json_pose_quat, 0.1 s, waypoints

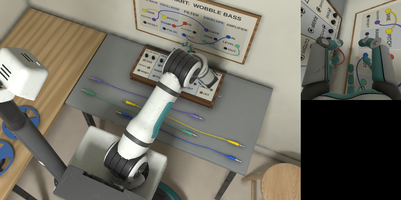R 714 50 974, 58 70 -41, 81 -48 33, 74, tips 0 -45 147, 43 -14 147, 26 36 147, -26 37 147, -43 -14 147. Base. Camera -238 -257 2347, 43 22 -88, 41 -91 -3
{"arm": {"position": [0.714, 0.050, 0.974], "rotation": [0.135, -0.683, -0.490, -0.524], "gripper": 0.074, "thumb": [0.000, -0.045, 0.147], "index": [0.043, -0.014, 0.147], "middle": [0.026, 0.036, 0.147], "ring": [-0.026, 0.037, 0.147], "little": [-0.043, -0.014, 0.147]}, "base": [0.000, 0.000, 0.000]}

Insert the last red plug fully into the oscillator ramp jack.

{"arm": {"position": [0.735, 0.077, 0.958], "rotation": [0.136, -0.686, -0.486, -0.524], "middle": [0.026, 0.035, 0.147], "ring": [-0.026, 0.036, 0.147], "little": [-0.042, -0.014, 0.147]}}
